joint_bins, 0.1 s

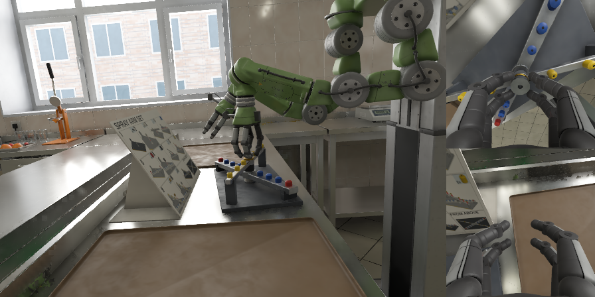R joints -2 -6 49 82 142 107 -118, 628 -199 149, 61 -6 -79, -10 -100 0, 35, tips 18 -25 147, 18 25 147, -18 26 147, -18 -25 147. L joints -16 -17 91 36 124 143 -166, 488 78 114, 0 0 -100, -60 -80 0, 22, tips 18 20 147, 18 -18 146, -18 -19 146, -18 19 146. Torso joints 731. Base. Camera 537 1016 327, 3 -98 -20, -100 -2 -7

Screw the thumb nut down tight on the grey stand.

128 128 128 128 128 128 128 70 128 128 128 128 128 128 128 128 128 128 128 128 128 131 121 135 123 134 160 67 128 128 128 128 128 128 128 128 128 128 128 128 128 128 128 128
